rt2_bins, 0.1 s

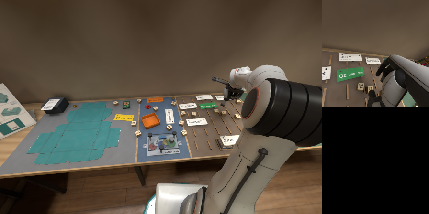R 656 -254 886, -1 0 -100, 83 -56 -1, 34, tips 22 28 162, 22 105 163, 9 62 105, -14 57 94, -30 56 84. Base. Camera 23 158 1433, 72 2 -69, 3 -100 0

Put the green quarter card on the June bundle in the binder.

0 135 128 125 128 127 145 191 128 128 128 128 128 128 128 128 128 128 128 128 128 128 128 128 128 128
